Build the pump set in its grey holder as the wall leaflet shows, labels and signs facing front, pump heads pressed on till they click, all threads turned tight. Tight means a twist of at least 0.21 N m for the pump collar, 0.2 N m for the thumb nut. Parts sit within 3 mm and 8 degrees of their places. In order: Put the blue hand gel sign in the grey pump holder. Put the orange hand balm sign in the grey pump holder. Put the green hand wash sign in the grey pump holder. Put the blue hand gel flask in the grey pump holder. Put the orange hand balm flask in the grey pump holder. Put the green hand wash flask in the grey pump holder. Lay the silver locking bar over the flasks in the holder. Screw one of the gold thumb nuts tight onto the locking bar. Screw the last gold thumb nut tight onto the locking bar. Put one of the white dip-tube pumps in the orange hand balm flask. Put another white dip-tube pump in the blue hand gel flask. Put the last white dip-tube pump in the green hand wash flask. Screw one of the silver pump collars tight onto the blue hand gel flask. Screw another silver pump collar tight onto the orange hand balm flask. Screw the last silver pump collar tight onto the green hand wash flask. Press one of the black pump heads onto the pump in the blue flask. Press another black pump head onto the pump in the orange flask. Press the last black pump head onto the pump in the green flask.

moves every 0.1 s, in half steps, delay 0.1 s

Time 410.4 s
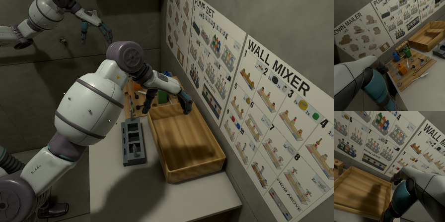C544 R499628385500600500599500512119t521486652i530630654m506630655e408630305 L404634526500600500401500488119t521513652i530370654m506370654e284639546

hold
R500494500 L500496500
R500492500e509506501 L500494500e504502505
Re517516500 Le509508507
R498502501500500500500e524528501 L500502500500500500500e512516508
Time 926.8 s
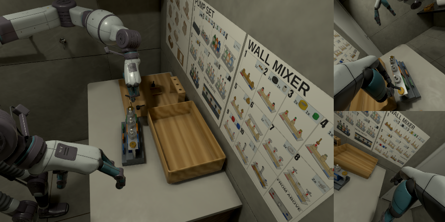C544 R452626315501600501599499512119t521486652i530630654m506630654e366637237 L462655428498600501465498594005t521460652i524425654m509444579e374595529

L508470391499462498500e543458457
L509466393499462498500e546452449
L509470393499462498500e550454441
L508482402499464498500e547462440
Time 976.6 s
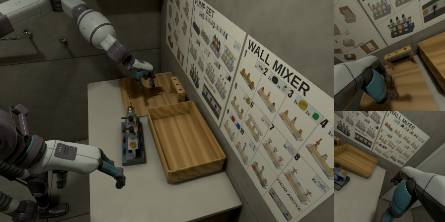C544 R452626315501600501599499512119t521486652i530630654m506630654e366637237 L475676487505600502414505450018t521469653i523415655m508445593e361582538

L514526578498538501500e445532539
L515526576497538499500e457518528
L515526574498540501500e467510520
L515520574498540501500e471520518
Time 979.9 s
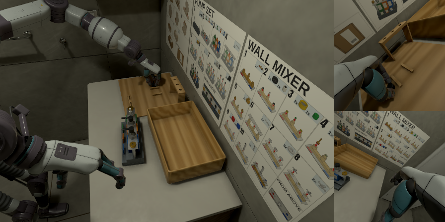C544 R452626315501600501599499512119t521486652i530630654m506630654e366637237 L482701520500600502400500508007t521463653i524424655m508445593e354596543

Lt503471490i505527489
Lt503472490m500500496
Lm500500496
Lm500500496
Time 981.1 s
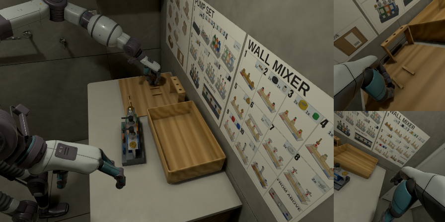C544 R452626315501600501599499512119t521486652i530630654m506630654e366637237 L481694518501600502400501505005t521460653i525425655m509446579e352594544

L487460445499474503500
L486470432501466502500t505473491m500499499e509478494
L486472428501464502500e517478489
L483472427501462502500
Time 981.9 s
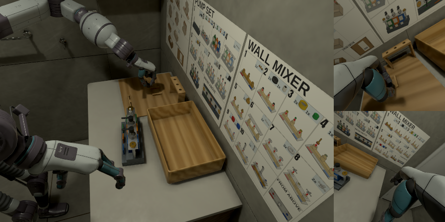C544 R452626315501600501599499512119t521486652i530630654m506630654e366637237 L475680491501600502410502456005t521460653i525425655m509444578e358587540

L483474427501464502500e553480461
L485470424501464502500e553480459
L483474425501462504500e559484453
L483474425501462504500e561482447
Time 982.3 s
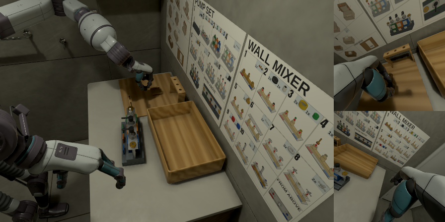C544 R452626315501600501599499512119t521486652i530630654m506630654e366637237 L472674477501600501425502434005t521460653i525425655m509444578e368584533

L483474425501462504500
L483474427501462504500
L483476427501462504500t505473490
L483474427501462504500e558486436
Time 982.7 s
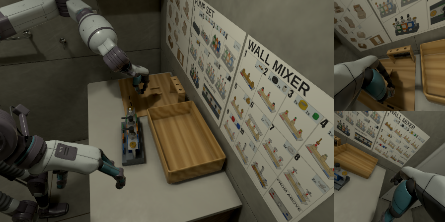C544 R452626315501600501599499512119t521486652i530630654m506630654e366637237 L469669464501600501442502418005t522460653i525425655m509444578e377581525

L485472424501462504500e556482435
L485470424501462504500
L483474425500462504500
L485472424500462504500e548482427
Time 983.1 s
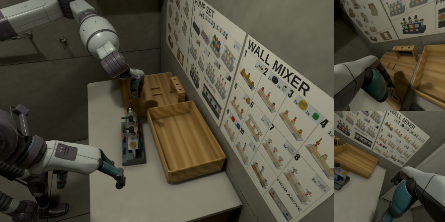C544 R452626315501600501599499512119t521486652i530630654m506630654e367637237 L466663447501600501470502405005t522460653i525425655m509444578e390579510

L483474425501462504500e544454417
L485470424501462502500e541436408
L482472423501462502500e534432407
L483472427499466503500e526434410
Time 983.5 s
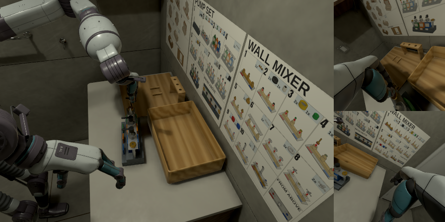C544 R452626315501600501599499512119t521486652i530630654m506630654e367637237 L462657432501600502496502400005t522460653i525425655m509444578e398568493

L487478436500470504500e520444416
L490494454500476504500e516468438
L496512474499486503500e512494465
L498520490499494503500e507506486
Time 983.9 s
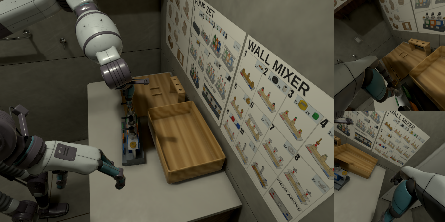C544 R452626314501600501599499512119t521486652i530630654m506630654e366637237 L460656422500600502513502401005t522460653i525425655m509444578e402561480

Le503506497
hold
hold
hold
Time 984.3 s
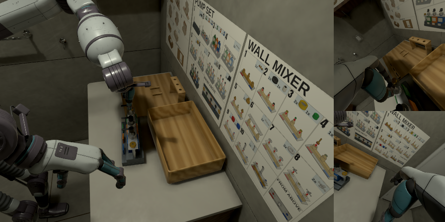C544 R452626315501600501599499512119t521486652i530630654m506630654e366637237 L460657422499600501514501401005t522460653i525425655m509444578e402562479

L500502500
hold
hold
hold
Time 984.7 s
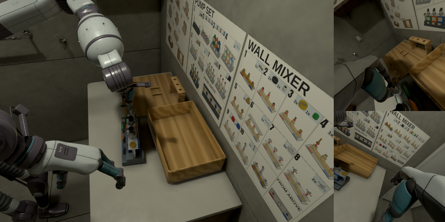C544 R452626315501600501599499512119t521486652i530630654m506630654e366637237 L460657422499600501514501401005t522460653i525425655m509444578e402562479

Lt505474490
hold
L500502500
L499506503502502499500
L498508505
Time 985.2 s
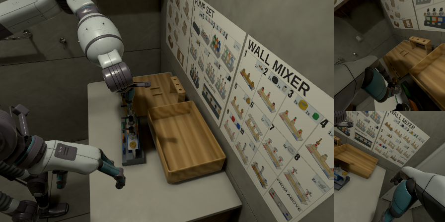C544 R452626315501600501599499512119t521486652i530630654m506630654e366637237 L460657422499600501514501401005t524460653i525425655m509444578e402562479

L498508505
L499508503
L500510500
L499510498
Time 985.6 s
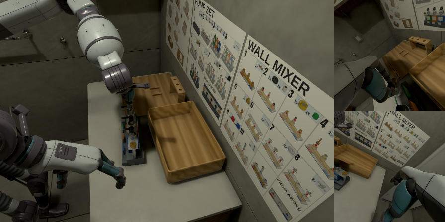C544 R452626315501600501599499512119t521486652i530630654m506630654e366637237 L460659423499600502513502401005t524460653i525425655m509444578e402563480

L500508500
L500508500
hold
L500500500
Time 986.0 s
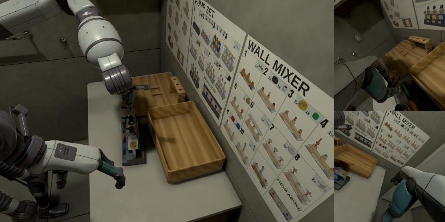C544 R452626315501600501599499512119t521486652i530630654m506630654e366637237 L459660423499600502513502401005t524460652i525425655m509444578e403564480

hold
hold
hold
hold
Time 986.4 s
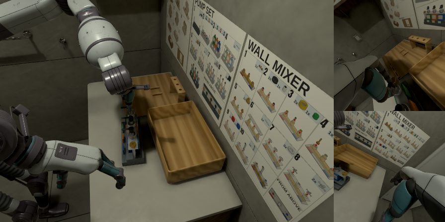C544 R452626315501600501599499512119t521486652i530630654m506630654e366637237 L459660423499600502513502401005t524460652i525425655m509444578e402563480

hold
L502504499
L502510499
L500514500
L500518500
L501520502
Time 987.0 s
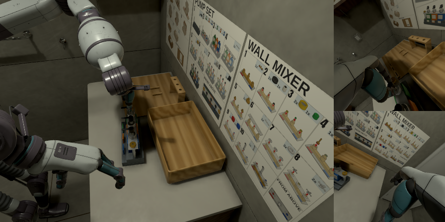C544 R452626315501600501599499512119t521486652i530630654m506630654e366637237 L459661422500600502513502401005t524460652i525425655m509444578e403564480

L503522501
Lt503474491
hold
L500508500
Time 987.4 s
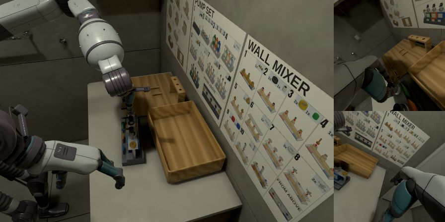C544 R452626315501600501599499512119t521486652i530630654m506630654e366637237 L460662423500600502513502401005t523460652i525425655m509444578e403565479

L500504500
L501500502
L500496500
hold
hold
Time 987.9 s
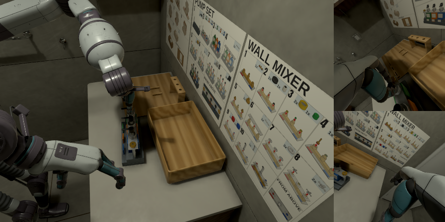C544 R452626315501600501599499512119t521486652i530630654m506630654e366637237 L460662423499600502513502401006t523460653i525425655m509444578e403565480

L500498500
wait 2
Lt501486496i501514495
Lt501500500i500501500
Lt500501500i500499500
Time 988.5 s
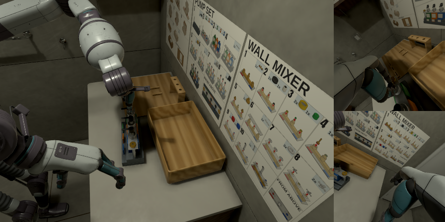C544 R452626315501600501599499512119t521486652i530630654m506630654e366637237 L460661423499600502513502401007t523461653i524424655m509444578e403565480

hold
L500500500t500500499i500500499
Lt500501500i500499500
Lt500504500i500495500m500500501
Lt499506500i499493500m500501506
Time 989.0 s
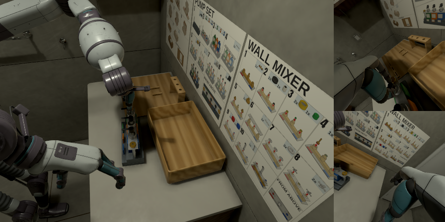C544 R452626315501600501599499512119t521486652i530630654m506630654e366637237 L460661423499600502513502401010t523463653i524423655m509444578e403565480

Lt499504500i499495500m500501507
Lt499501500i499498500m500500507
Li499500500m500500507
Lm500500506
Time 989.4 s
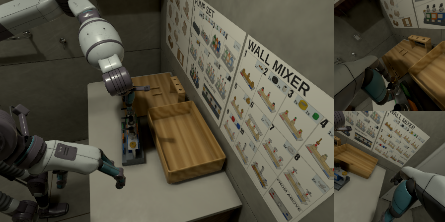C544 R452626315501600501599499512119t521486652i530630654m506630654e366637237 L460661423499600502513502401017t522468653i523416655m509445586e403565480

Lm500501505
Lm500500503
Lt499500500m500500502
L500492500
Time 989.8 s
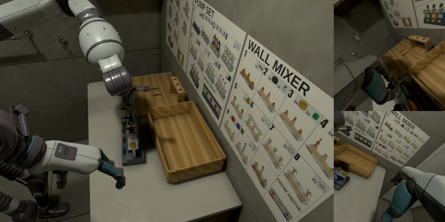C544 R452626315501600501599499512119t521486652i530630654m506630654e366637237 L460661423499600502513502401016t522467653i523416655m509446592e403565480

L500480500m500500501
L500462500
L496448500e487460499
L484442502t500503501i500498500e480444499
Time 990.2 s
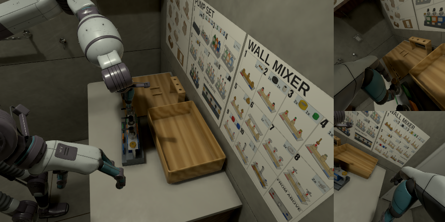C544 R452626315501600501599499512119t521486652i530630654m506630654e366637237 L459655423500600502513502401016t521467653i523416655m509446593e401560480

L465444505e473440509
L442458512t500504500i499496500e470448521
L423462518t500503500i499496500e462450535
Re497498499 L407474520t500501500i499498500e457444532
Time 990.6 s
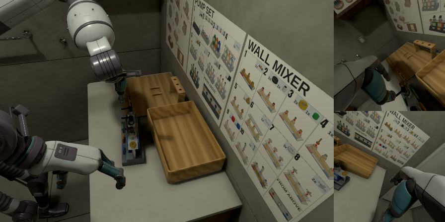C544 R452626314501600501599499512119t521486652i530630654m506630654e366637237 L449645425500600502513502401022t521471653i522413655m509446593e395549484

L401476523t500504500i499496500e450432526
L407478520501500502500t500502500i500498500e456446524
L418478516t500505500i499495500
L438484512t500501500i500499500
